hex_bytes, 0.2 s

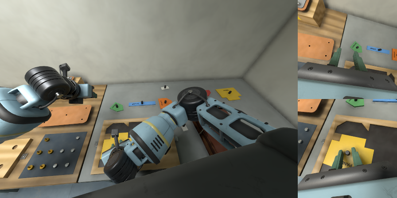R -149 507 168, -34 75 56, 86 0 51, 27. L -278 352 336, -5 82 57, 100 0 8, 38. Base. Head -14 48. Camera 541, 0 74 67, 100 0 0

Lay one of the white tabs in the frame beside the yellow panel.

89682674D7BC7EC848C1F800800800800800800A5C800800800800800
